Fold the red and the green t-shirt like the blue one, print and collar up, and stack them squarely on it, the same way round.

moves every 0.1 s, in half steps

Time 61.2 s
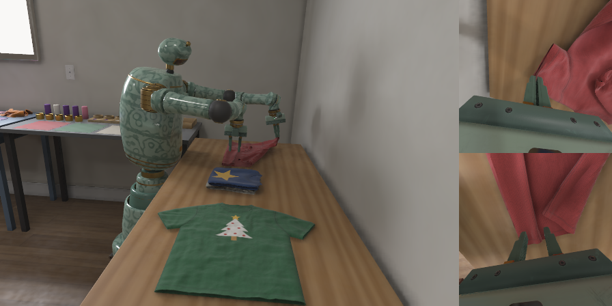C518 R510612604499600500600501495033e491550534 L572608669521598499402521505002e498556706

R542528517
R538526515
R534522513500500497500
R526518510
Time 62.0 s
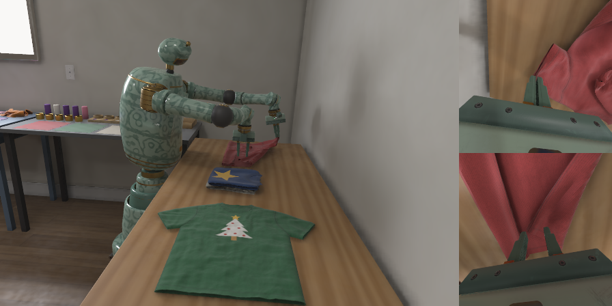C518 R520618607500600500600500495033e493556541 L572608669521598499402521505002e498556706

hold
R500504500
R500510500
R500514500
R503516500
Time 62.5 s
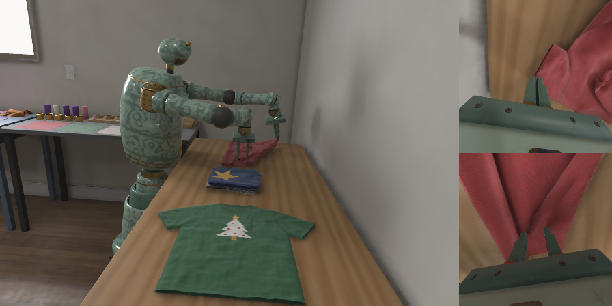C518 R520621607500600500600500495033e493557541 L572608669521598499402521505002e498556706

R503518500
R501518502
R500514500
R500510500
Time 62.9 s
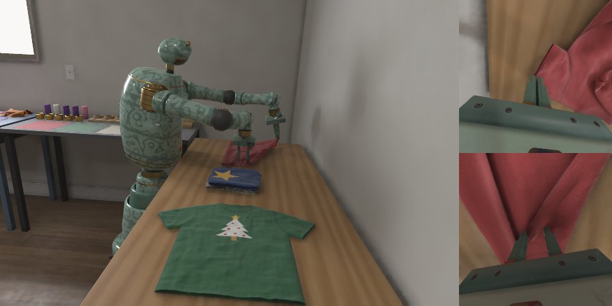C518 R521624608500600500600500495033e493559542 L572608669521598499402521505002e498556706

R500506500
hold
hold
R503500500
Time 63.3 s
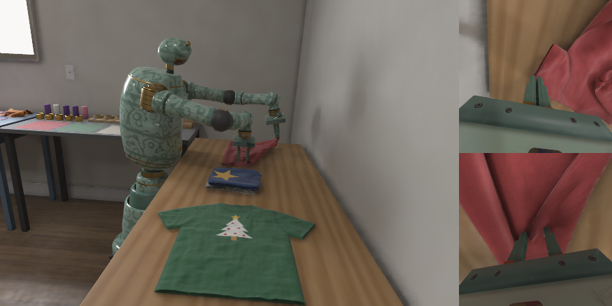C518 R521625608500600500600500495033e493560542 L572608669521598499402521505002e498556706

R503502500500500500495
R503502500
R504500499500500500490
R504500499
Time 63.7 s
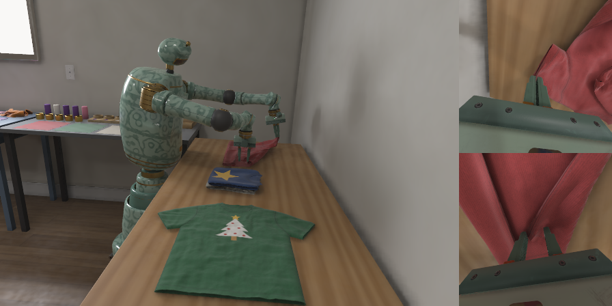C518 R522625608500600500600500496033e493560542 L572608669521598499402521505002e498556706

R504500499500500500490
R504500499
R503500500500500500490
R503500500500500500490
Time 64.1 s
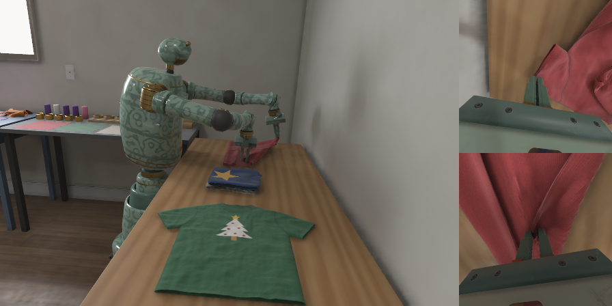C518 R523625608500600500600500496013e493560543 L572608669521598499402521505002e498556706

R504500499500500500493
R504500499
R503500500500500500503
hold
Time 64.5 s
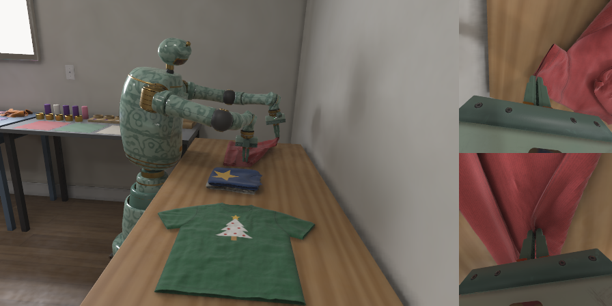C518 R524625607500600500600500496005e493560543 L572608669521598499402521505002e498556706

hold
R500500500500500500495
hold
hold
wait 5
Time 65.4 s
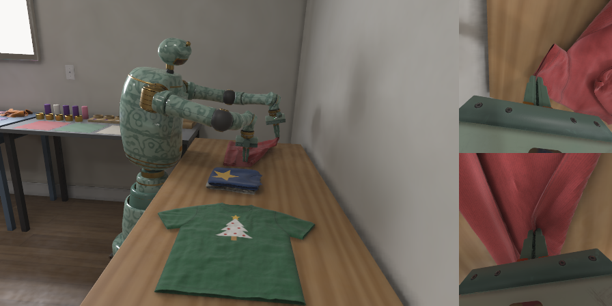C518 R524625607500600500600500496003e493560543 L572608669521598499402521505002e498556706

R500492500
R503480497
R508472494
R512470493
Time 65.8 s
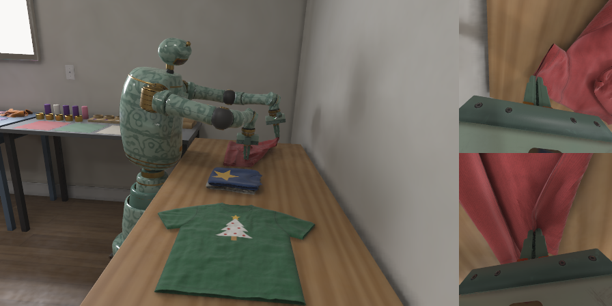C518 R525621607500600500600500496003e493558543 L572608669521598499402521505002e498556706

R521470491
R528468487
R534470482
R538474480
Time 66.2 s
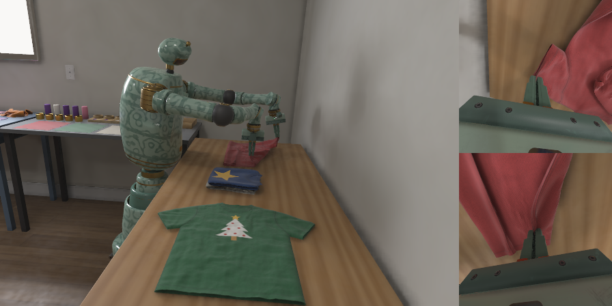C518 R532615603499600500600501496003e494554542 L572608669521598499402521505002e498556706

R543480477
R546484478
R545494479500502497500
R540500480
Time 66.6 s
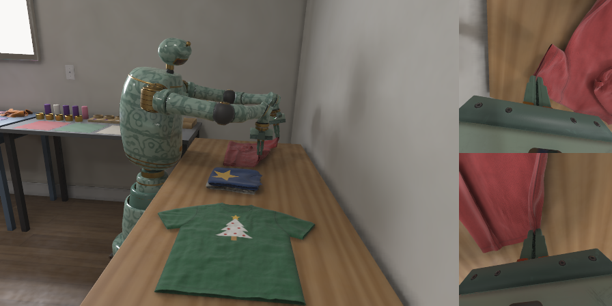C518 R542613599500600500600500495003e494553544 L572608669521598499402521505002e498556706

R536508481
R531512485
R522518489
R515520493
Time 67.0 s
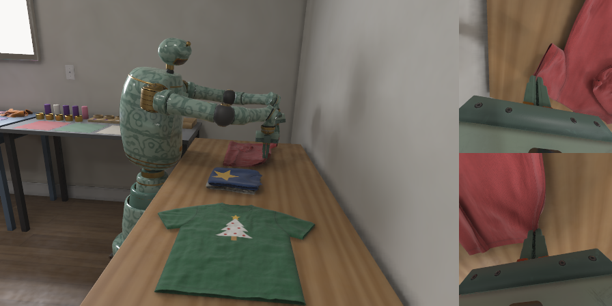C518 R548616596500600500600500495003e495556547 L572608669521598499402521505002e498556706

R509520495
R505516496
R502510499
hold
